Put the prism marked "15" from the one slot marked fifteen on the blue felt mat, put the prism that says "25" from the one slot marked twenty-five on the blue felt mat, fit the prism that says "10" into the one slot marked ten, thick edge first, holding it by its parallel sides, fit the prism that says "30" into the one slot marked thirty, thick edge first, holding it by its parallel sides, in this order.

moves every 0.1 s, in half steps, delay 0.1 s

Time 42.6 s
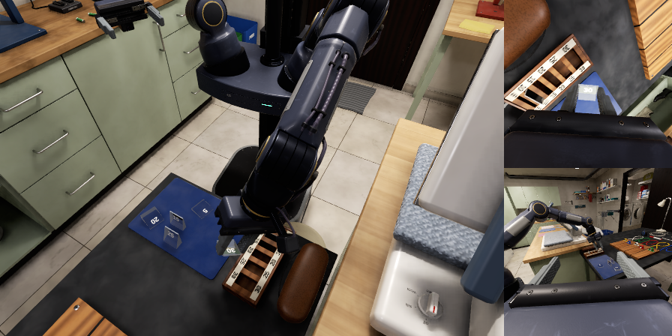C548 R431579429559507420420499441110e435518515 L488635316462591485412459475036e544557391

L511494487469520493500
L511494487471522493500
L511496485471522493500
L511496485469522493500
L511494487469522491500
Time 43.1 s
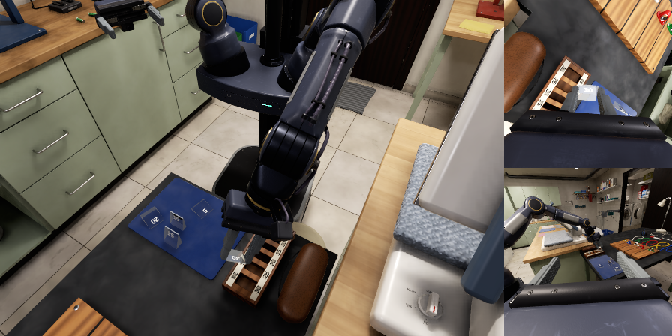C548 R431579429559507420420499441110e435518515 L491634311463587468407463504036e547552393

L511494487469522491500
L509494487471522493500
L509496487471520493500
L509496487469520493500
L506496490469522493500
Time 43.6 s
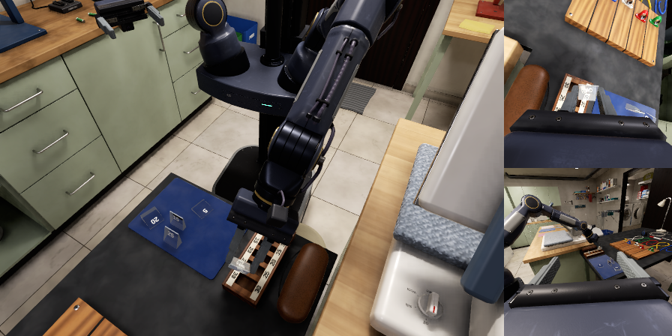C548 R431579429559507420420499441110e435518515 L493633308462579452409475532036e551550395

L504498493471522493500
L506502492476518494500
L506506492482512494500
L507518494491506498500
L505526497
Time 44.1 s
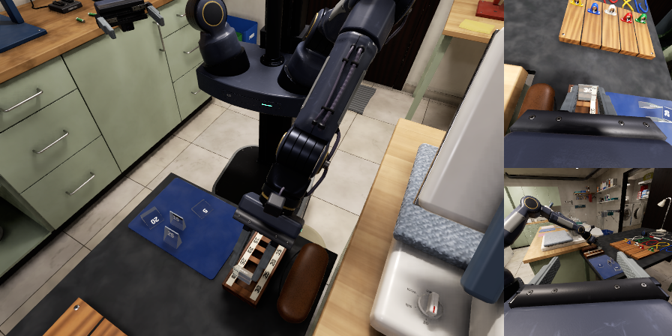C548 R431579429559507420420499441110e435518515 L494634305458570443414489550036e555550394

L504518499498500500500
L502504500
hold
hold
L502504501502500500500
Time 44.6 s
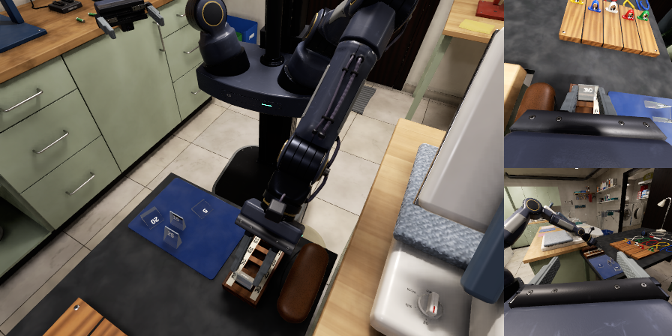C548 R431579429559507420420499441110e435518515 L495637304458570442414489550036e556553393

L502510501
L502512501
L502508501
L504504501
L504500499500500498500
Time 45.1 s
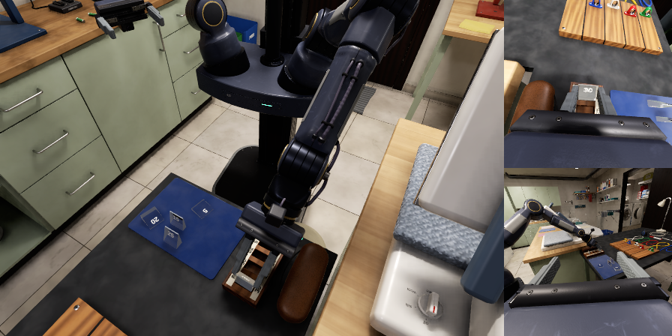C548 R431579429559507420420499441110e435518515 L495640304458570443414489550036e556554392

L502500500497500497500
L499502502497500495500
L499504504496500493500
L500502502496500493500
L500500502497500495500
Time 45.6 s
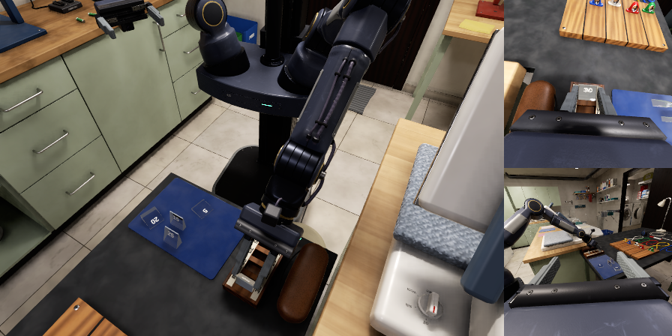C548 R431579429559507420420499441110e435518515 L495641304461571441414494550036e553553392

hold
hold
hold
L500506502497500497500
L499514502496500493500
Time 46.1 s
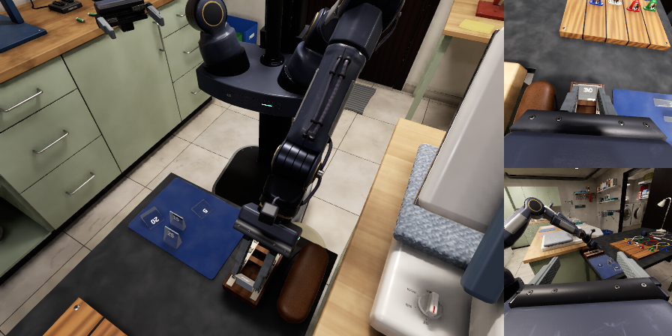C548 R431579429559507420420499441110e435518515 L495641304462571440414496550036e550553393

L499512502497500495500
L500506502498500499511
hold
hold
hold
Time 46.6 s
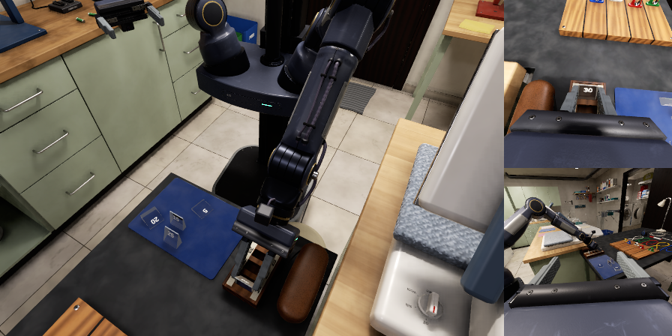C548 R431579429559507420420499441110e435518515 L495643304464570439414500550036e547553393

hold
hold
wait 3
L504478507
L507454513
L512430524
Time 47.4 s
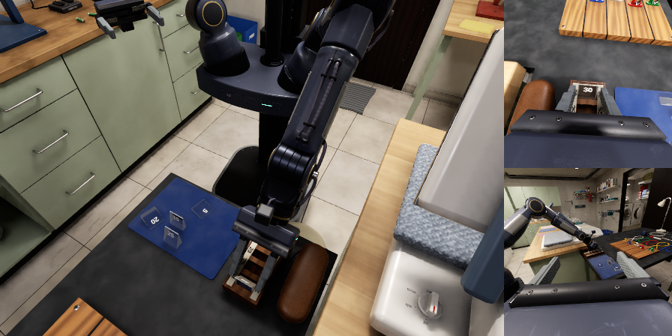C548 R431579429559507420420499441110e435518515 L495642305464571439414500550047e547552394

L518422531500500500533
L521418536
L521430536
L517448529
L511464520
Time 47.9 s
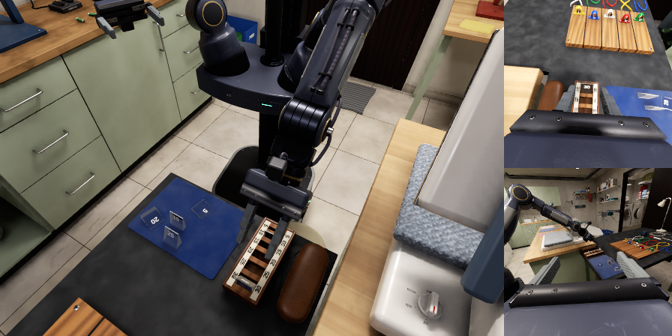C548 R431579429559507420420499441110e435518515 L499623312464570439414500550054e553538405

L505482511
hold
hold
hold
hold
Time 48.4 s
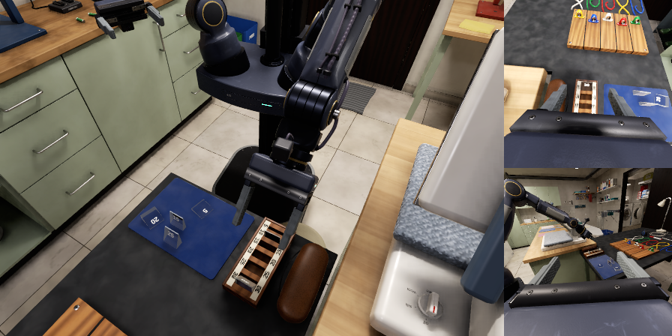C548 R431579429559507420420499441110e435518515 L501619315464570439414500550080e555535408

hold
hold
hold
hold
hold
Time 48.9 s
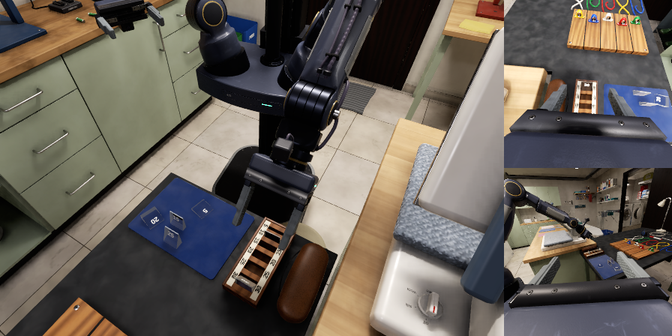C548 R431579429559507420420499441110e435518515 L501619315464570439414500550080e555535408

done
